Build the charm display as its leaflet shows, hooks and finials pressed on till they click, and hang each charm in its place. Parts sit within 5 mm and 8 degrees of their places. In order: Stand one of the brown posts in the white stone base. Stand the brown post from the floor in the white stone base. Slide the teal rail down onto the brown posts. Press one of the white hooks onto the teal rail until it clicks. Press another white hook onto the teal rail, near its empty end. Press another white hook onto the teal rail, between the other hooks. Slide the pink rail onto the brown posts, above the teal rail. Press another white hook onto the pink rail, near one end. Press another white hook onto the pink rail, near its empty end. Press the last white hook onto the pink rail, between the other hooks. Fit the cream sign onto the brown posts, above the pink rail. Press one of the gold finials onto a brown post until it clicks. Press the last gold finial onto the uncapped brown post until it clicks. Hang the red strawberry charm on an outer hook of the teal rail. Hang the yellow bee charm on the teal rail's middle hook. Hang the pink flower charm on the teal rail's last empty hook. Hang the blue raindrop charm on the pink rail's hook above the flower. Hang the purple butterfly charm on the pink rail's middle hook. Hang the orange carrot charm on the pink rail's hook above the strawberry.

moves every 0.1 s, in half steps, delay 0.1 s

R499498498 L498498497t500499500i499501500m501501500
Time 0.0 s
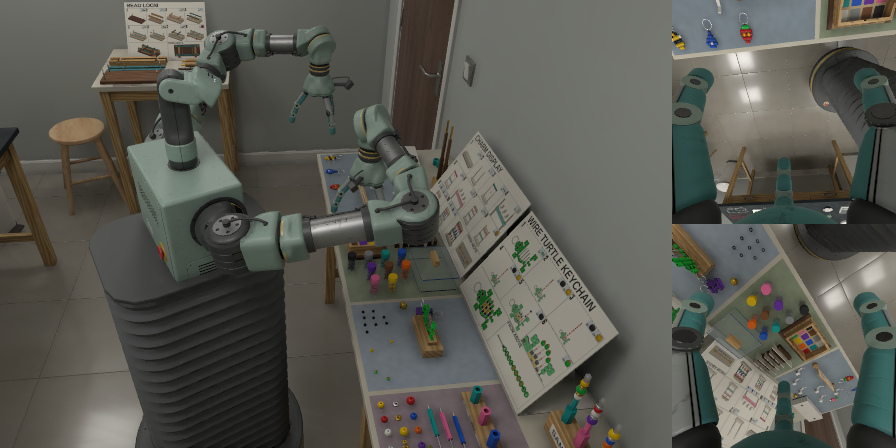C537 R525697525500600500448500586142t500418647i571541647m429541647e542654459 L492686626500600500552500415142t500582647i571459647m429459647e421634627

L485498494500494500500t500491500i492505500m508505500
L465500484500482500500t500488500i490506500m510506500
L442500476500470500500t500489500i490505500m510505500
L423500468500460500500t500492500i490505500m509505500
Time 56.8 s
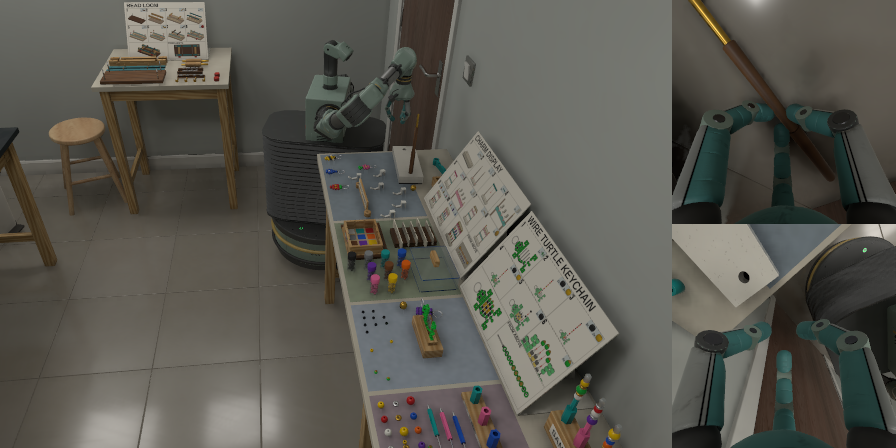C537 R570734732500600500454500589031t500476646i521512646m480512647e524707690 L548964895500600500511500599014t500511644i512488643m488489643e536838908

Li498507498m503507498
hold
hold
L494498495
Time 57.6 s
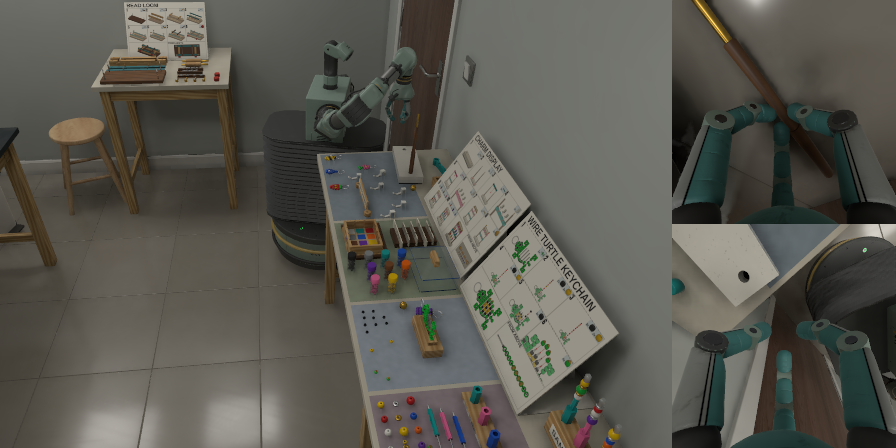C537 R570734732500600500454500589031t500476646i521512646m480512647e524707690 L547962894500600500511500599013t500512646i512490643m489490643e535836911

L501456502e508470544
L500466500
Lt500489495i496506498m504506497
hold
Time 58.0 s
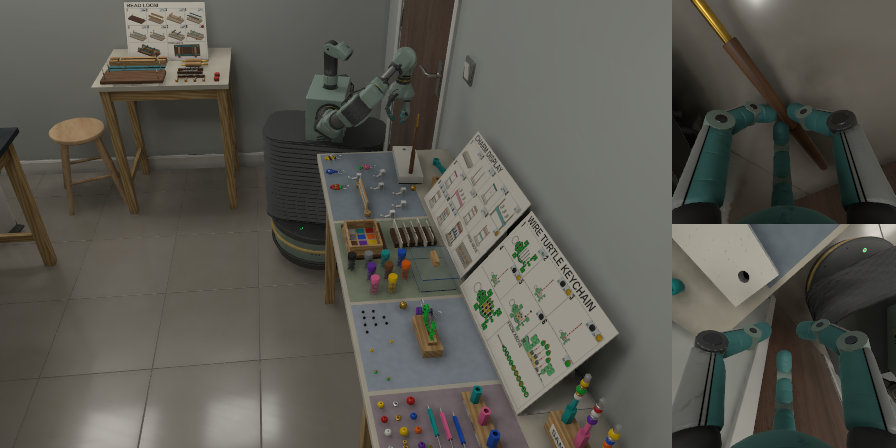C537 R570733732500600500454500589031t500476646i521512646m480512647e524707690 L547956894500600500511500599012t500512646i511490643m490490643e535832917

hold
hold
L500508500
L500518500
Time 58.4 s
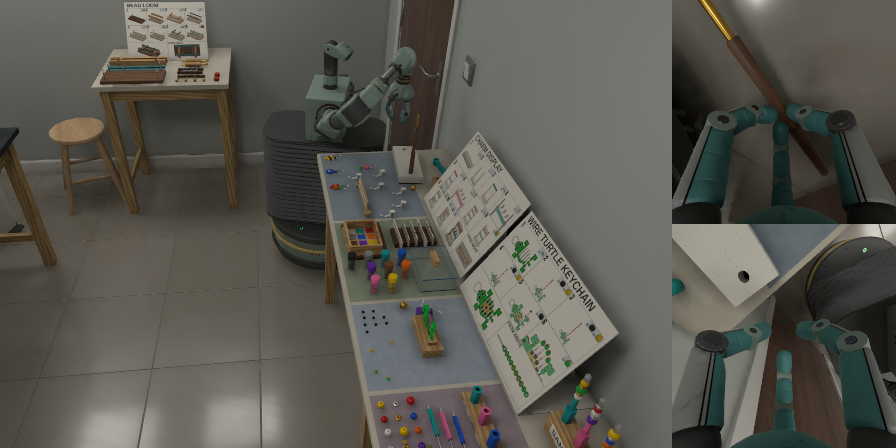C537 R570733732500600500454500589031t500476646i521512646m480512647e524707690 L548956894500600500511500599010t500512646i510490643m490490643e536832917

L500526500
L500526500
L500520500
L499514498
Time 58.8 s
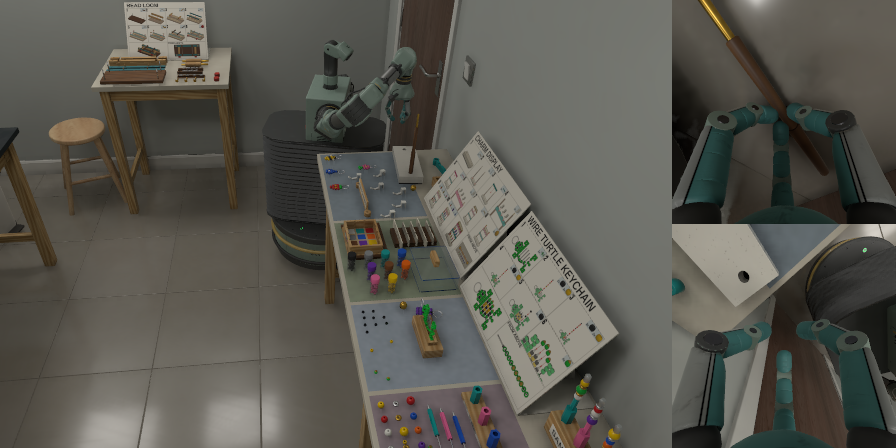C537 R570734732500600500454500589031t500476646i521512646m480512647e524707690 L548960894500600500511500599010t500512646i510490643m490490643e535834913

L500512500
L500510500
L500510500
L500508500
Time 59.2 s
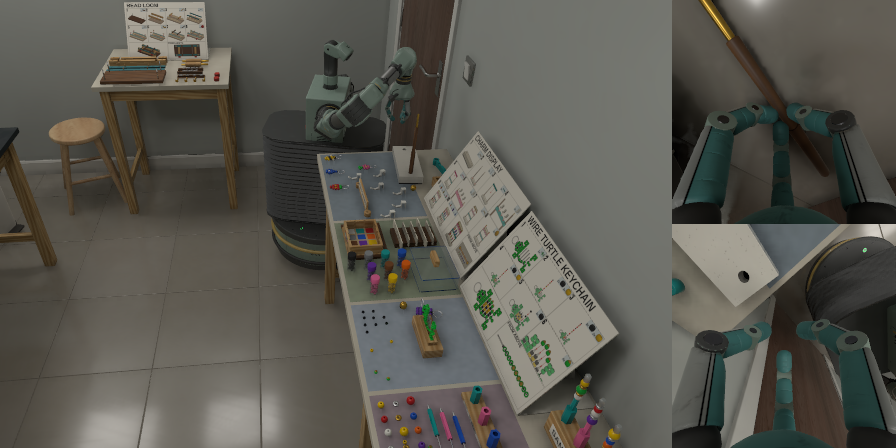C537 R570734732500600500454500589031t500476646i521512646m480512647e524707690 L548963894500600500511500599010t500512646i510490643m490490643e535836910

L500506500
hold
hold
R498498501
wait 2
Lt500492496i499504499m502505499
L499498498t500501498i504501501m496501501
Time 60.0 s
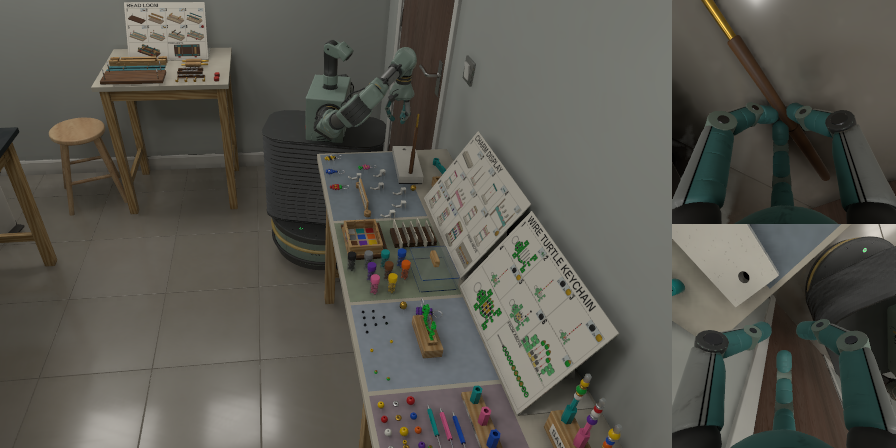C537 R570734732500600500454500589031t500476646i521512646m480512647e524707690 L548964894500600500511500599010t500512646i510490643m491490642e535837909

Lt500511500i511497503m489497503
Lt500514501i513496504m486496504
Lt500513501i511496503m486496504
L500498500t500506501i505498502m493498502
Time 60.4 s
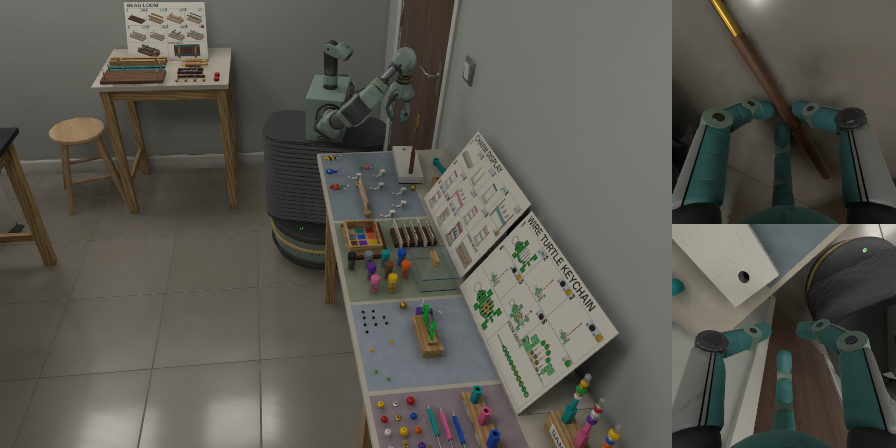C537 R570734732500600500454500589031t500476646i521512646m480512647e524707690 L548964894500600500511500599027t500521646i519488645m483488645e535837909

Lm498500500
hold
hold
L504496499
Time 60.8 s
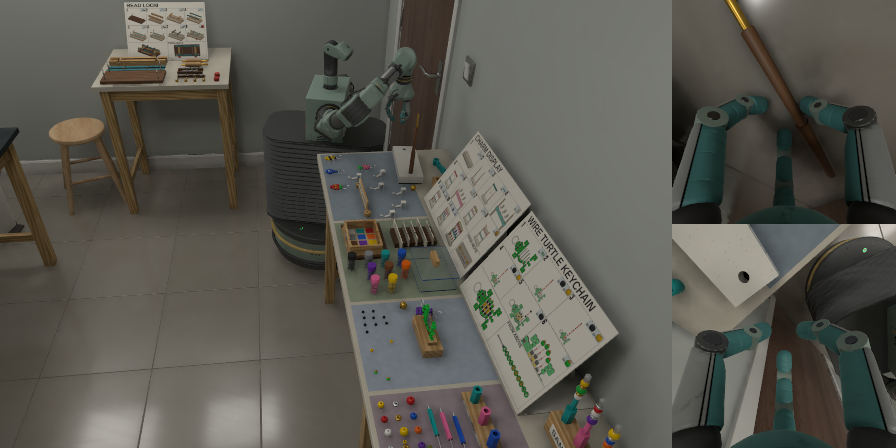C537 R570734732500600500454500589031t500476646i521512646m480512647e524707690 L548963894500600500511500599038t500527647i523486647m477487646e535837909

L510494497
L519494496
L525494494
L530496493500502500500
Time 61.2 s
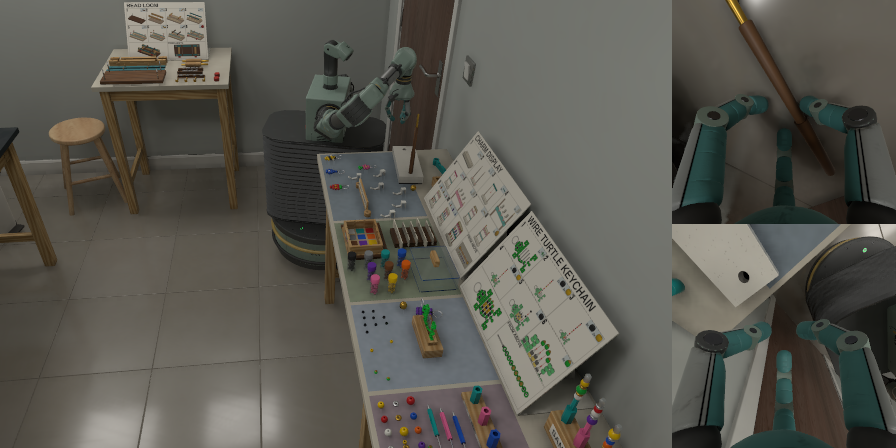C537 R570734732500600500454500589031t500476646i521512646m480512647e524707690 L550963894500600500511500599038t500527647i524486647m477487646e537837909

L530498493
L530498493
L530498493
L525500496e522500483
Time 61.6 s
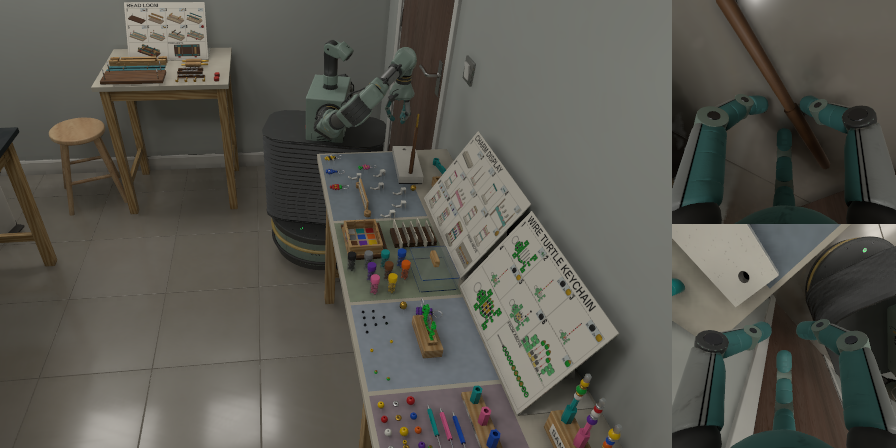C537 R570734732500600500454500589031t500476646i521512646m480512647e524707690 L554963892500600500512500599038t500527647i524486647m477487646e539837907

L518504497e517504480
L510504497e510504483
L502502499e503504490
hold
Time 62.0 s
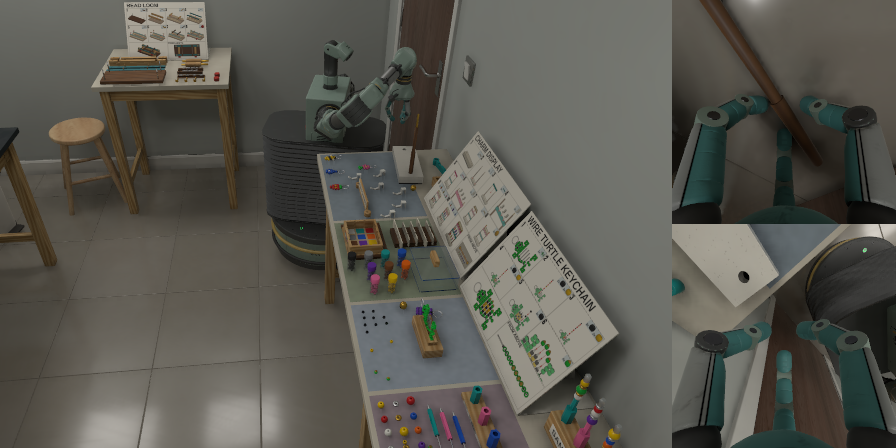C537 R570734732500600500454500589031t500476646i521512646m480512647e524707690 L557963892500600500512500599038t500527647i523487647m477487646e542837904

hold
Lt500499499i499500499
hold
Lt500494500i495502500m504502501
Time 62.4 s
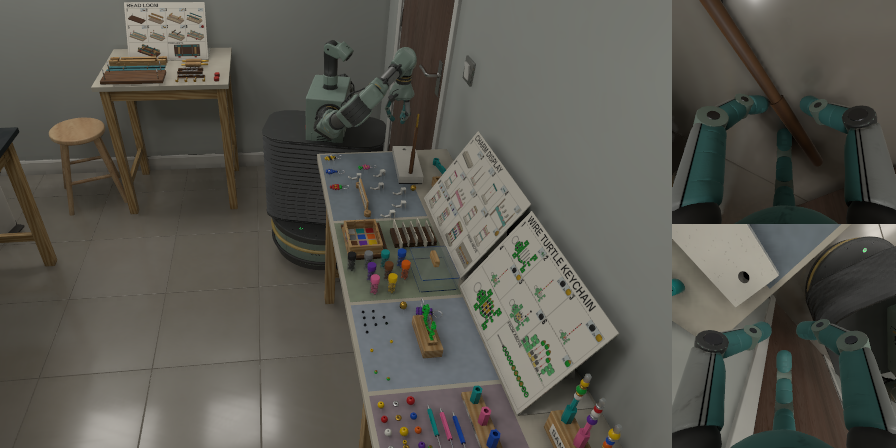C537 R570734732500600500454500589031t500476646i521512646m480512647e524707690 L557964892499600500512500599038t500527647i524487647m477487646e542837904

Lt500496500i496502500
Lt500496500i496502500
Lt500495500i496502500m505503500
L497500502500500500500i496502500m505503500
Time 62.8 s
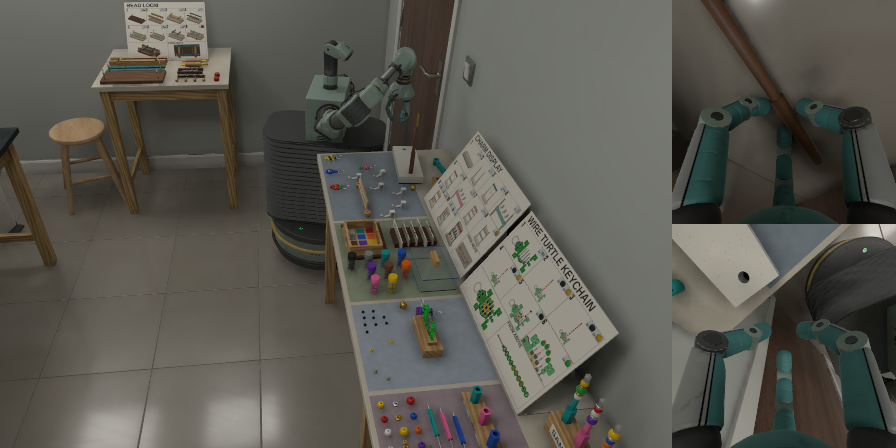C537 R570734732500600500454500589031t500476646i521512646m480512647e524707690 L558963892500600500512500599030t500522646i519489646m479488647e542837904

Lt500495500i496502500m505503499
Lt500500499i496503500m506503499
Lt500501500i501500500
hold
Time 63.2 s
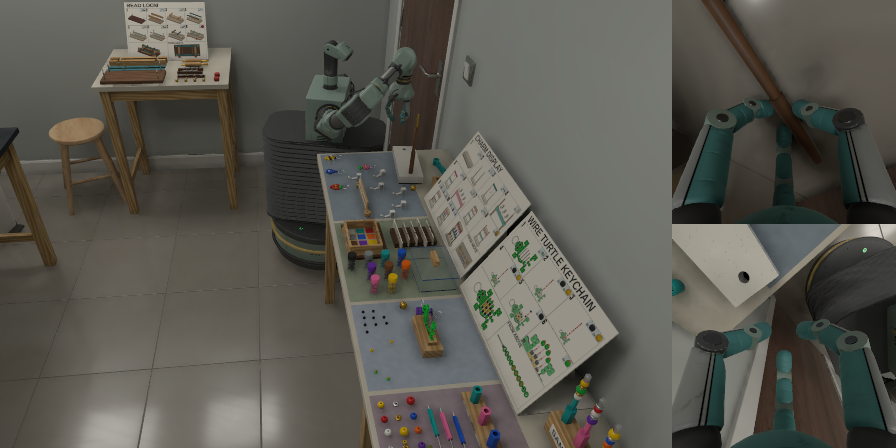C537 R570734732500600500454500589031t500476646i521512646m480512647e524707690 L558963891501600499512501599024t500520647i516490647m482489647e542837904

Lm502502500
Lt500497499i495504498m503503498
Lt500494497i490507496m508505496
Lt500493497
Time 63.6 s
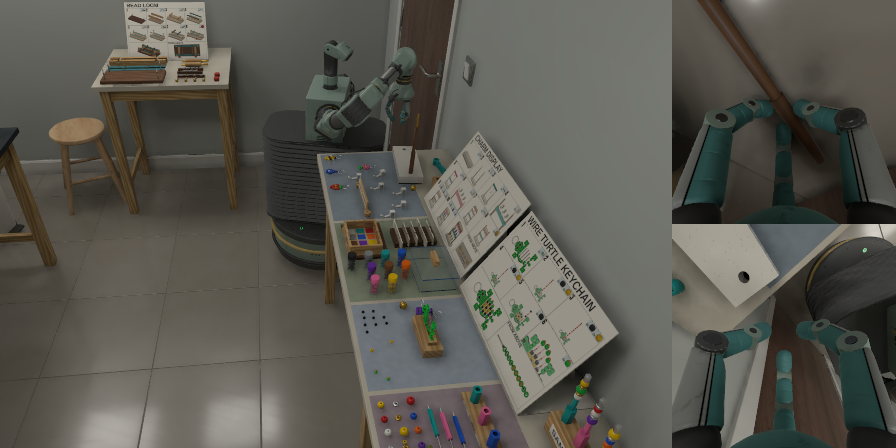C537 R570734732500600500454500589031t500476646i521512646m480512647e524707690 L558964892500600500512500599020t500519646i515490646m485491646e542837904

Li494505497m505504497
Li498505498m502504499
Lm501505499
Lm500505499
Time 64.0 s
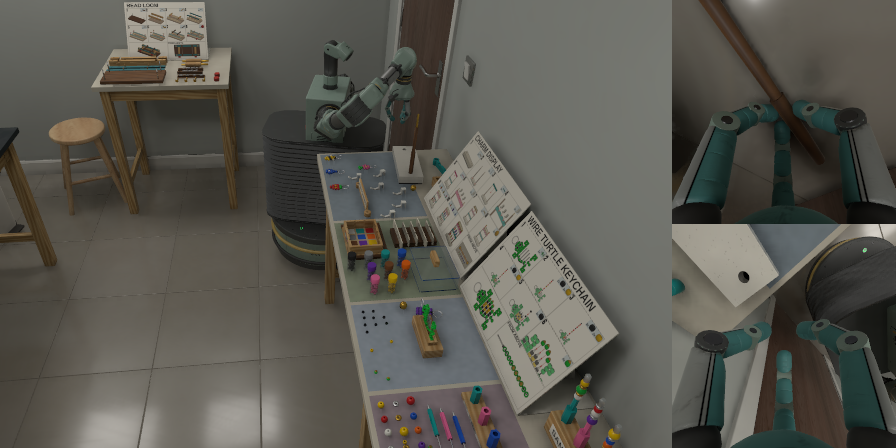C537 R570734732500600500454500589031t500476646i521512646m480512647e524707690 L558964892500600500512500599015t500519646i510491645m489491645e542837904

hold
hold
L497496500i500506499m500505499
L497490500
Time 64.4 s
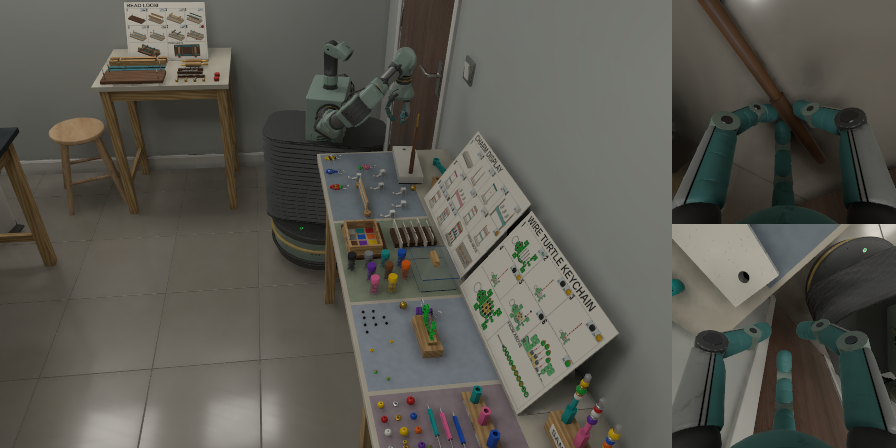C537 R570734732500600500454500589031t500476646i521512646m480512647e524707690 L558964892500600500512500599015t500519646i510492645m489492645e542837904

L497480500
L500472500
L502466499t500492497m499505500
L503462500
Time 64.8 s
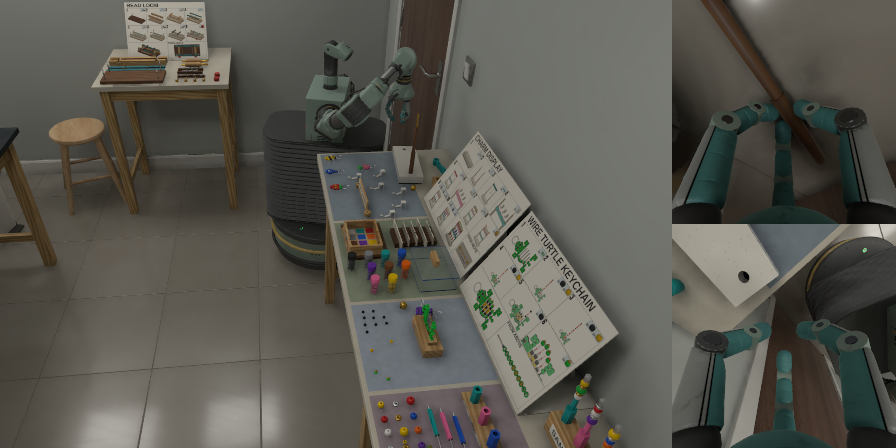C537 R570734732500600500454500589031t500476646i521512646m480512647e524707690 L557960892500600500512500599015t500520647i511492645m488492645e542835909

L502468499
Li501506499m499505499
L500490500
L500496500
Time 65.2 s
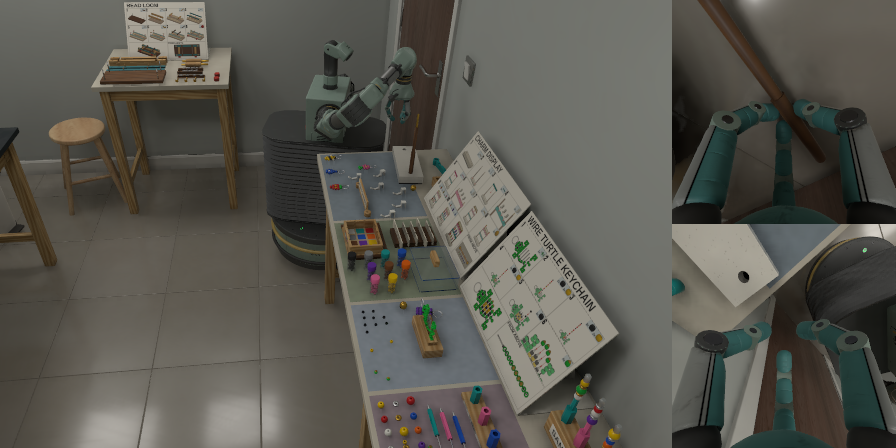C537 R570734732500600500454500589031t500476646i521512646m480512647e524707690 L557956892500600500512500599015t500520647i511493645m488493645e542832913

hold
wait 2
R498494501 L499494498
R498488501e501488502 L499488498e505488496
R498478501e501480502 L500478500t500493497i496503498m504503498e505478496
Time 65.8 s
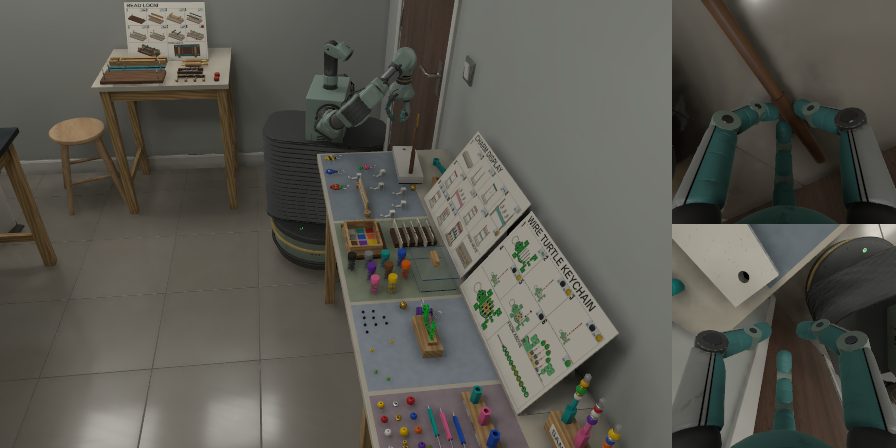C537 R570734732500600500454500589031t500476646i521512646m480512647e524707690 L558956892500600500512500599015t500520647i511493645m488493645e542832913

R497468500e502470499 L500468500e504468495
R497460500e502464499 L500460500e500462497
R497452500e503456500 L500452500e500454500
R498444501e502446503 L500444500e501448504
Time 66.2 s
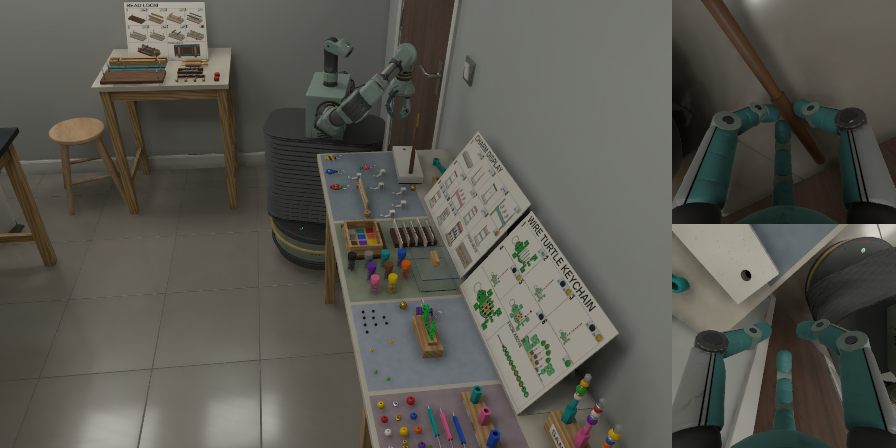C537 R570728732500600500454500589031t500476646i521512646m480512647e523700690 L558951892500600500512500599014t500520647i509492645m490492645e543826913

R498434501e499440506 L498436501e503442510
R498436501e499440506 L500436500e502442509
R497440500e500444503 L498440501e501444504
R497444500e501446502 L500442500e501446502
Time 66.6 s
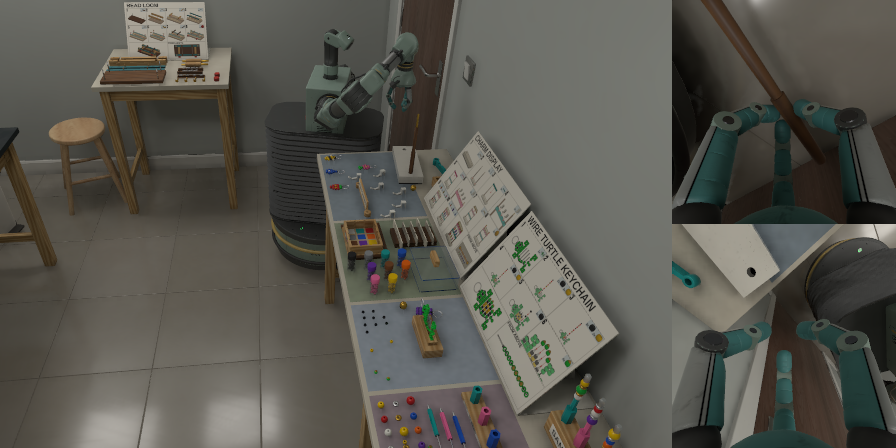C537 R570718732500600500454500589031t500476646i521512646m480512647e523690691 L558941892500600500512500599014t500520647i509492645m490492645e543816915

R497446500e503448500 L497446500e500448497
R498446501e503448500 L499446498e500448497
R498446501e503448500 L499446498e500448497
R498446501e503448500 L499446498e500448497
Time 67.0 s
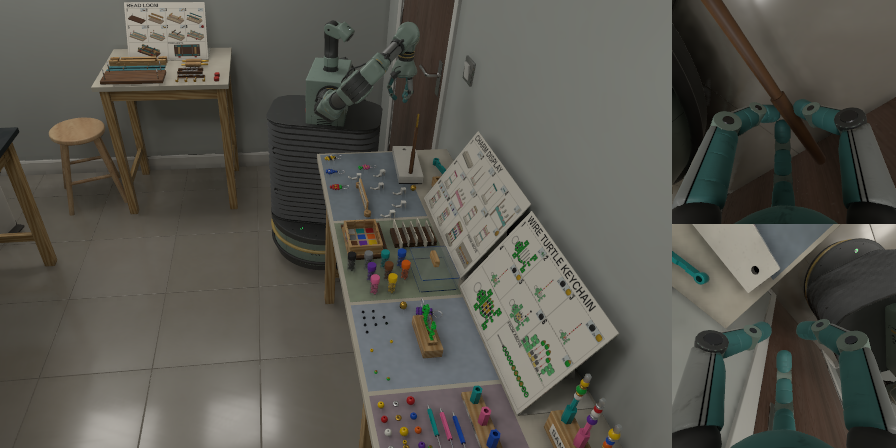C537 R570709732500600500454500589031t500476646i521512646m480512647e523681691 L558932892500600500512500599014t500520647i509492645m490492645e543807915

R497444500e503446500 L500442500e500446500
R497444500e503446500 L500444500e500446497
R497442500e503446500 L498442501e502444499
R498444501e503446500 L498444501e502446496
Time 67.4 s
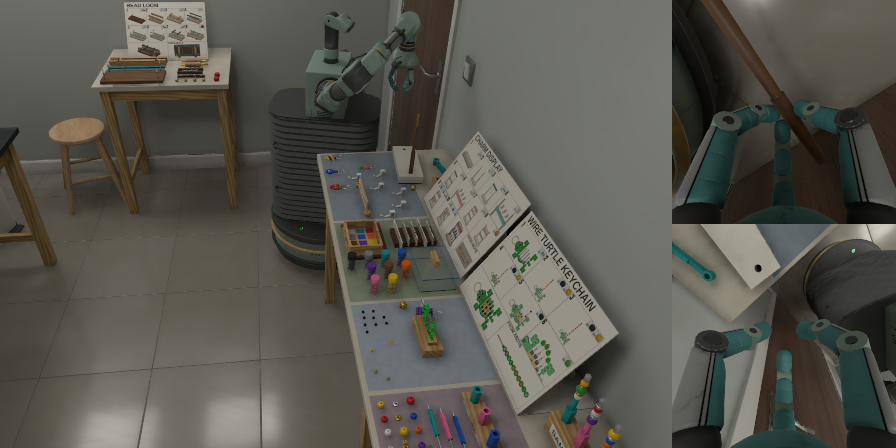C537 R570700732500600500454500589031t500476646i521512646m480512647e523672691 L558923892500600500512500599014t500520647i509492645m490492645e543798915

R498442501e503444500 L500442500e502444499
R498444501e503446500 L500444500e500446497
R498442501e501444502 L499442498e501444502
R497444500e501446502 L499444498e501446502
